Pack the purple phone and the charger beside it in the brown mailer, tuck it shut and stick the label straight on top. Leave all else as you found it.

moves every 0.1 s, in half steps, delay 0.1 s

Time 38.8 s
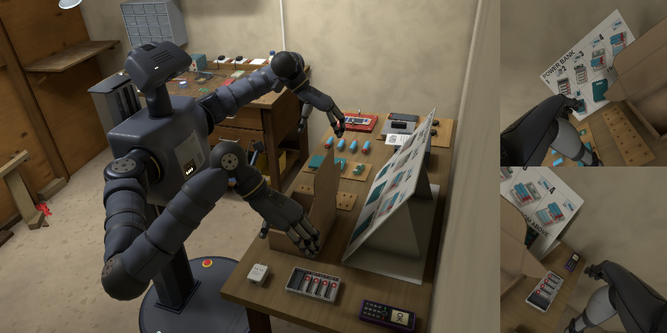C532 R504649406500600500591500459096t515488623i521606624m504606625r487607622l472604602e421646387 L536642510500600500409500541096t515512623i521394624m504394625r487393622l472396602e523620596

hold
R500496500 L500496500
R500486500e500486500 L500486500e500486500
R500474500e500472500 L500472500e500472500
R498462501e500462500 L498462501e500462500
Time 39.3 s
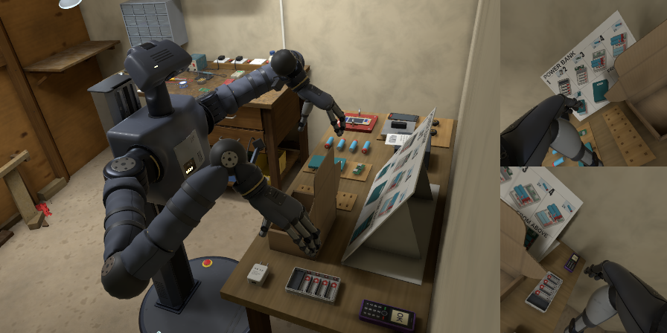C532 R504646406500600500591500459096t515488623i521606624m504606625r487607622l472604602e421644387 L536639510500600500409500541096t515512623i521394624m504394625r487393622l472396602e523619596

R498452501e503456501 L498452501e499456498
R500448500e506454501 L500448500e499456498
R500458500e503462501 L500458500e501462497
R500464500e500462500 L500464500e500462500
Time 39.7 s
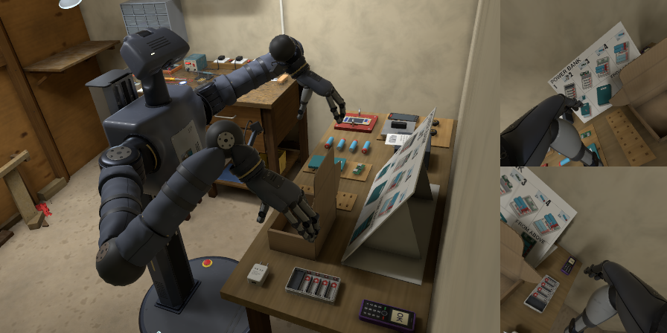C532 R504636406500600500591500459096t515488623i521606624m504606625r487607622l472604602e422635387 L536629510500600500409500541096t515512623i521394624m504394625r487393622l472396602e523609596

R500462500e500462500 L500462500e500460500
R500458500e500460500 L500458500e500460500
R500462500e500460500 L500462500e500462500
R500462500e500462500 L500464500e500464500
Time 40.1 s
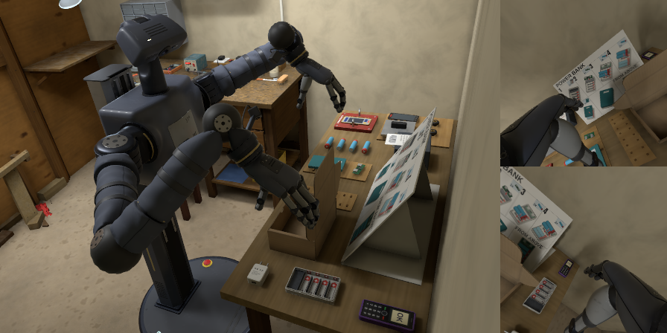C532 R504628406500600500591500459096t515488623i521606624m504606625r487607622l472604602e422627387 L536620510500600500409500541096t515512623i521394624m504394625r487393622l472396602e523601596

R500464500e500464500 L500466500e500464500
R500466500e500464500 L500466500e500464500
R498464501e500464500 L498464501e500464500
R498462501e500464500 L498462501e500464500
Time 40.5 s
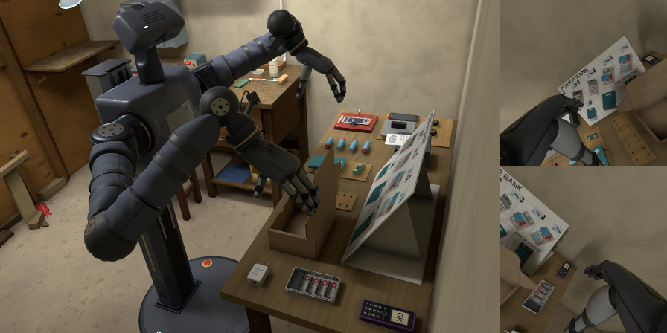C532 R504620406500600500591500459096t515488623i521606624m504606625r487607622l472604602e422619387 L536613510500600500409500541096t515512623i521394624m504394625r487393622l472396602e523593596

R500464500e500464500 L500464500e500464500
R500466500e497464499 L500466500e500464500
R500474500e494468499 L500474500e501468502
R500486500e494480499 L500486500e501480502
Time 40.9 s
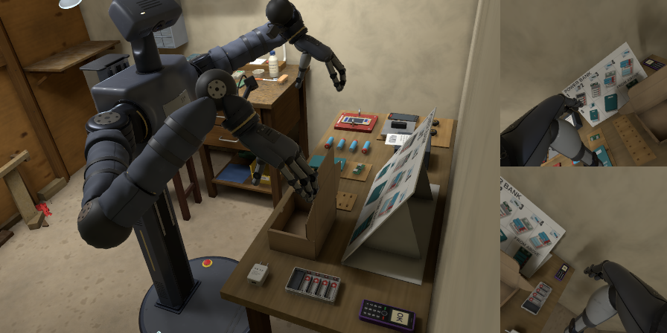C532 R504612406500600500591500459096t515488623i521606624m504606625r487607622l472604602e422611387 L536605510500600500409500541096t515512623i521394624m504394625r487393622l472396602e523585596

hold
hold
hold
hold
